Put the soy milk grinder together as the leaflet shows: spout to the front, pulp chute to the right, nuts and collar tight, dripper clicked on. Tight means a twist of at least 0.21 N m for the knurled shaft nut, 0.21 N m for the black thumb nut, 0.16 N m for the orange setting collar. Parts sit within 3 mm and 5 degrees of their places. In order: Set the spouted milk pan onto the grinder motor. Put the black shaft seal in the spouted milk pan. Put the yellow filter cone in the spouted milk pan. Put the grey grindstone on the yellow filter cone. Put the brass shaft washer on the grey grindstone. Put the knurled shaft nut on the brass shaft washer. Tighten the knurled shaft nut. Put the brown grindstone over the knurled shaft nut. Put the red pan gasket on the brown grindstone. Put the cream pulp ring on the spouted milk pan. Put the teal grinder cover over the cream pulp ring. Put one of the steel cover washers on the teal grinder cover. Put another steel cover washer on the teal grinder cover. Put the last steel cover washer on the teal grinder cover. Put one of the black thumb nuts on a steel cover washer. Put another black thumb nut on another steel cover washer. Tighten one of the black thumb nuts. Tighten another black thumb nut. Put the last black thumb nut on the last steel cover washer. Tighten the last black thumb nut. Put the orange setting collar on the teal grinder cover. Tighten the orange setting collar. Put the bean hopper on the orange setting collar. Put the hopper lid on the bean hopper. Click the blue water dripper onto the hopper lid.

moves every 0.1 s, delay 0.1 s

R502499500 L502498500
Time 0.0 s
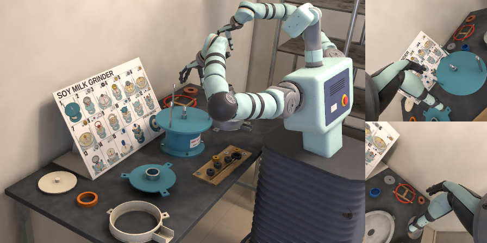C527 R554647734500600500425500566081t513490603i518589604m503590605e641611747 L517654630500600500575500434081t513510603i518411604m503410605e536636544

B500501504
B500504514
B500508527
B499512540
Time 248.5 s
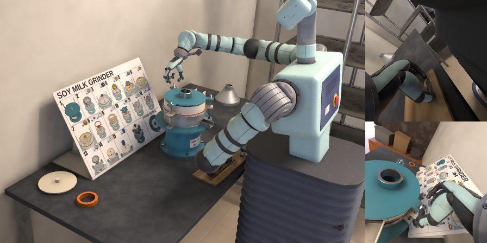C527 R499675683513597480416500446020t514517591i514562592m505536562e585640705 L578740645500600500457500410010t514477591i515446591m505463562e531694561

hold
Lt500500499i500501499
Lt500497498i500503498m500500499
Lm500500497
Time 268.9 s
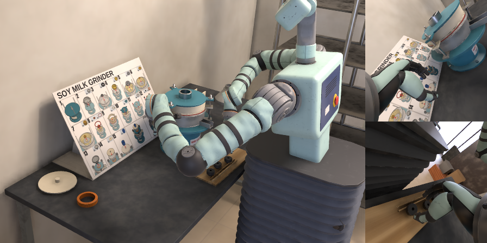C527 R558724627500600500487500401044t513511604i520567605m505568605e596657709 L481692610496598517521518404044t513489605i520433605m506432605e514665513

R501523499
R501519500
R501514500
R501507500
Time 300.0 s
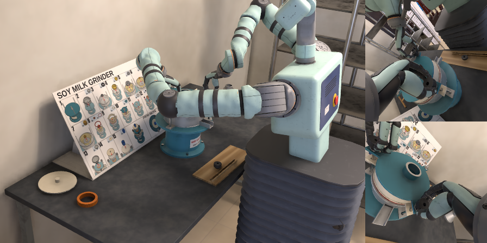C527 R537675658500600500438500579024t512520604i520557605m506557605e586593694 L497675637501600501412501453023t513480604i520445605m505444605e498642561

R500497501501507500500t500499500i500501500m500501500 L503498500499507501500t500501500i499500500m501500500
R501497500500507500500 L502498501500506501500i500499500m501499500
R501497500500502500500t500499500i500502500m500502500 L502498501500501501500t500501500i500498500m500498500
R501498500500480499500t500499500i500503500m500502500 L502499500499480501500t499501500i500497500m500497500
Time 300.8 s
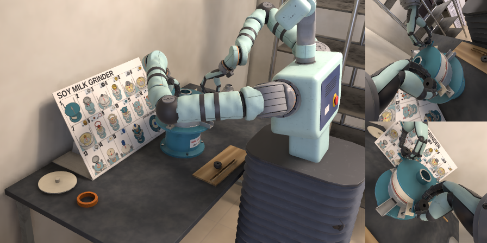C527 R537674658501600500403501525034t512515605i520562605m506562605e599604710 L497675637500600498459499409033t513485605i520440605m506439606e497642547

R502500500499445500500t501500500 L500499500501445501500t499499500
R501499500499448500500 L501498500501448500500
R500498500499452501500t501501500i500501500 L501498499501452500500
R500499500499452501500e504521507 L500498499501453501500
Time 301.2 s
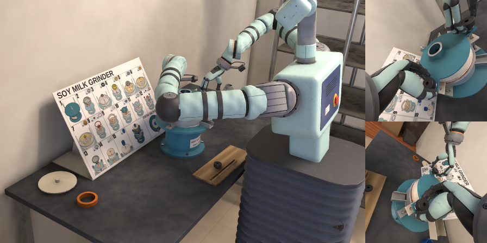C527 R537675658501600501414501449034t513515605i520562605m506562605e609609717 L497675637501600499536499407034t513484605i520438605m506438606e497635542

R500499500499450500500 L500498500500450501500
R501499499499447500500t500506500i500495500m500496500 L500498500500448500500t500494500i500504500m499506500
R501498498498445500500i500495500 L501498500500446501500
R501498498498454500500t500505500i500495500m500496500 L501498499499455502500t500494500i500504500m500506500
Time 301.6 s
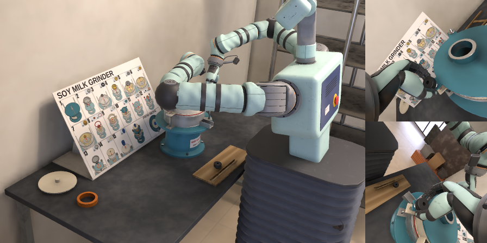C527 R537675658500600501475501403028t513519605i520560605m506560605e603622717 L497675637502600500592499460028t512481605i520441605m505441606e496628555

R501498498499471500500t500500499i501500500m500495500 L501497499499472502500t500499499i500505500m500501499
R501498498500497500500t499501500i500499500m499500500 L501497498499498501500t501498499i501500500m500502499
R501499498500529499500t499508498i499496499m500498499 L502498498500529500500t501491498i500502499m500506498
R501499499501548499500t500514497i499493499m500496498 L502498499500548500500t501485496i499505498m500508497
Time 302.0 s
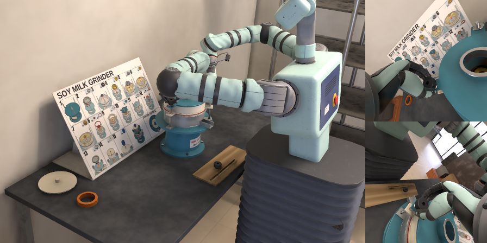C527 R537675658500600500479500402027t512519605i520559605m505558605e602623717 L497675638501600500593499463025t513479604i520442605m505441606e496627557

R500498499501554500500m500495498e523470505 L501498499500555500500t500483495i499507498m500510496
R500498499500553501500t502514496i499493498m500494498 L501498499500554500500t500484496
R501498499499549501500t502516496 L501498499501550500500
R501498499499547501500t503517495m499494498 L501498500501548500500
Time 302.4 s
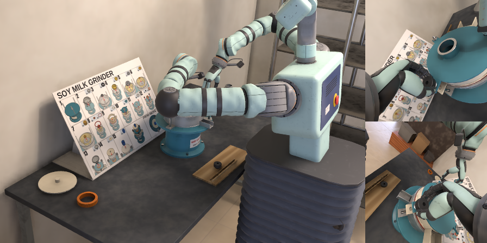C527 R537675658501600500416501446024t512520604i520557605m506557605e609610717 L497675637500600498539498408023t513478604i520443605m505441605e497635543

R500498500500549501500 L501498500501549500500e501516498
R500497500501551501500 L501498500501551499500
R500497500501553501500 L501498500501553499500
R499497500501555501500 L502498500501554500500
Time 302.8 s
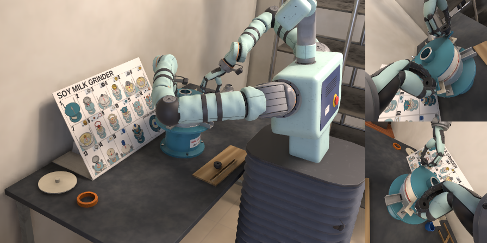C527 R537675658501600499402501519024t512521604i520558605m505557605e600605712 L497675637500600499464499407023t513478605i520443605m506442605e497641545

R499497500501556501500e456471459 L503498500500555500500
R500497500501552500500t502513497i499495499m500496499 L503498500500552500500t500487497i499504499m500507498
R500496500502536500500t501505500i500499500m500499500 L503497501500537500500t500495499i500501500m500502500
R500496500502518500500t501500500i500501500m500501500 L503497501500519500500t501500500i500499500m500499500
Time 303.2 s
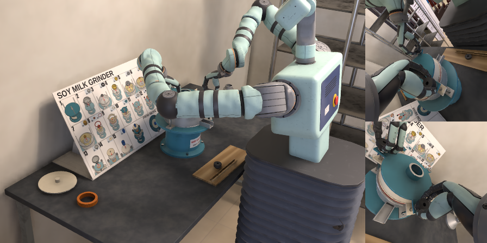C527 R537675658500600499439501579025t511519604i520557605m505557605e586593695 L497675637500600501412500453024t513479605i520444605m506442605e497641561

R501497500501509500500t502500500i500502500m500502500 L504498501499509501500t500501500i500498500m500498500
R502498501501501499500t502499500i500503500m500502500 L503498501499501501500t499501500i500497500m500497500
R501499501501479499500t501498500i500504500m500503500 L502499501499479500500t499500499i500497500m500497500
R501499500500457500500i500502500m500502500 L501499500499457500500t499501499i500497500m500497500
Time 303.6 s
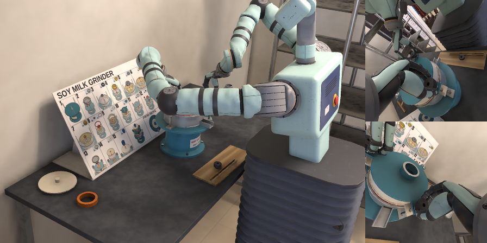C527 R537675658500600500434500575030t512517605i520560605m505560605e586594696 L497675637500600500415500448030t513483605i520441605m506440605e497642559

R502499500500447500500t500499499 L501499500499448501500i500499500
R502499500500445500500 L502498500500445501500
R502499500500445500500 L501498500501444500500t500501500i500499500
R502499500499445500500i500501500 L500499500501446500500
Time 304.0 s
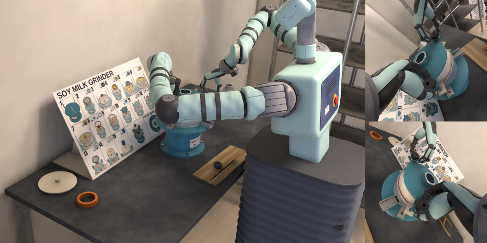C527 R537675658501600501400501504032t512516604i520561605m505561605e603607714 L497675638500600499480499402033t513484604i520440605m506438605e497639544

R501499500499448500500m500501500 L500499499501449500500
R500499501499452501500t500500501 L501498499501452500500i500499500
R500499501499452501500i500501500m501501500e503522506 L501498499500452500500
R500499500499448500500m501500500 L500499500500449501500i500499501m500501500e499490526
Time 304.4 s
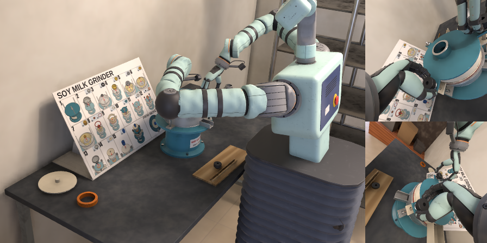C527 R537675658501600502425501434033t512516604i520562605m505562605e609613718 L497675637501600499552499415034t513484604i520438605m506438605e496633544

R501499499499445500500t500505500i500496500m501496500 L500498500500446501500t500495500i500503501m500506500
R501498498498445500500t500506500i500496500 L501498500500445501500i500504500
R501498498498455500500m500495500 L501497499499456502500i500506500m500500499
R501498498499472500500t500502500i500501500m499500500 L500497498499473502500t500496500i500506500m500499499
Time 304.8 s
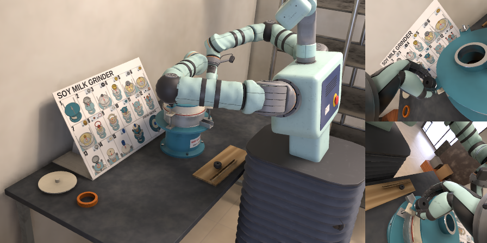C527 R537675658500600500492500400027t513520605i520560605m506559605e600624716 L497675638501600501597499475027t513481604i520442605m506441606e497625559

R502498498500486500500t500506499i500497500m499498500 L501497498499487501500t500501500i500503500
Rt500512497i499494499m500495498 L501498498499495500500t500494499i499502499m500505499
Rt501517495i499493498m500493497 Lt501488497i499505498m499508498
Rt501514496i499495499m500494498 Lt501484496i498508498m499509498
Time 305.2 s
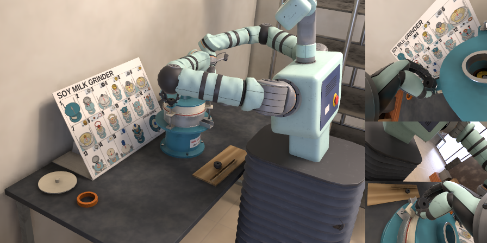C527 R537675658499600500504500400024t513521604i520558605m505558605e598625715 L497675638501600500599499487025t513479604i520443605m506441605e497622563

Rt500511497i500497499m500496498
R500498498500514500500t500513496i499496499m500495498 L501498498500515500500t501485496i499508498m500509498
R500498498501537499500t501514496i499495499m500494498 L502498499500537500500
R500498498501551500500t501512497m500495499e527480510 L502498499500550500500
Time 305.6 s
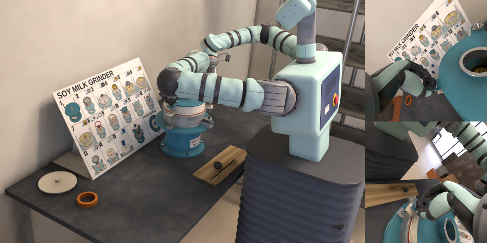C527 R537675658501600501478501403024t513521604i520558605m505558604e602623717 L497675638501600499592499462023t513478604i520443605m505442605e496627557

R499498499500555501500t500511497i499496499 L501499498501555500500m500509497
R500498499500552501500t500513497 L501499499501554500500
R500498499499549501500t500515496i499495499m499495498 L501498499501551500500
R500498500499549500500t500516496 L501498500501550499500
